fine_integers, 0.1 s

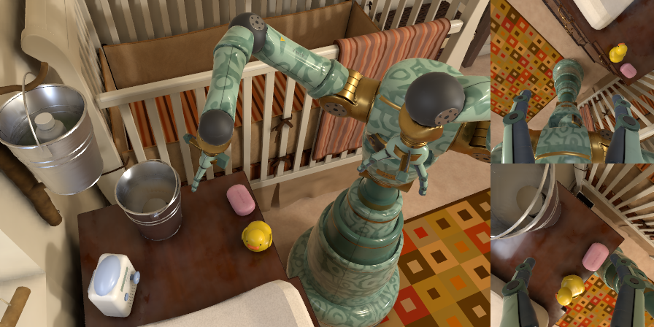R 363 -394 173, -1 -22 -98, -100 5 0, 81, tips 0 -46 97, 0 46 97. L 353 -39 364, 0 0 -100, -1 -100 0, 83, tips 0 50 96, 0 -49 97. Camera 778 -89 868, -55 -27 -79, -45 89 0
36295,-39420,17302,20458,-21589,2282,8138,0,-4642,9675,0,4586,9660,35332,-3929,36417,31401,-101,-36,8320,0,4965,9636,0,-4934,9671

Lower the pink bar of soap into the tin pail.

34915,-37773,15882,18632,-23031,2056,8204,0,-4643,9673,0,4619,9618,35345,-3928,36418,31402,-97,-43,8320,0,4965,9636,0,-4933,9671
